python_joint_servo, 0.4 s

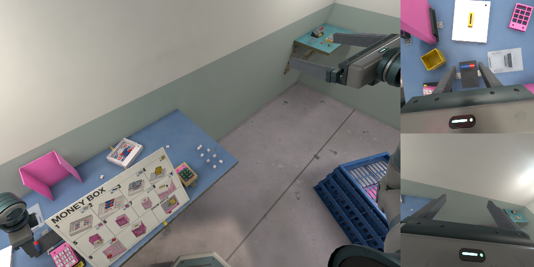R joints 27 44 18 143 -125 90 4, 567 -360 622, 93 23 -29, 31 -91 28, 128. L joints 8 74 -51 101 -128 72 159, 306 615 58, -20 27 -94, 81 59 1, 70. Torso joints 915. Base. Camera 130 -7 855, 63 -7 -77, -10 -99 0
right.servo_j([0.480, 0.760, 0.310, 2.499, -2.182, 1.565, 0.074])
right.gripper.move(0.128)
left.servo_j([0.136, 1.294, -0.883, 1.760, -2.228, 1.257, 2.779])
left.gripper.move(0.070)
torso.move(0.915)
base.move(0.000, 0.000, 0.000)

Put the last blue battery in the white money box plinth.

left.servo_j([0.125, 1.278, -0.889, 1.730, -2.242, 1.232, 2.768])
